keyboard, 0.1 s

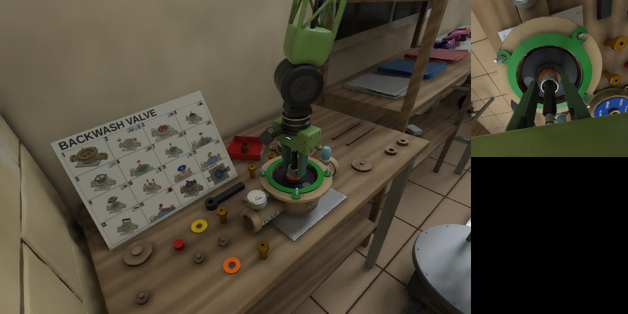R 112 423 517, 0 100 0, -61 0 79, 40. Base. Camera 529, -6 57 82, 99 11 0

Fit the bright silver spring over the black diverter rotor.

> z2
